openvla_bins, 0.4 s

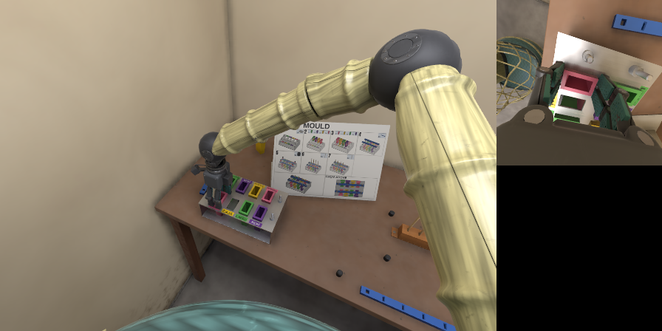R -101 109 849, -1 71 71, 42 -64 64, 61. Base. Camera 779, 0 -71 -71

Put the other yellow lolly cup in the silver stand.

134 109 88 128 128 128 138 128 128 128
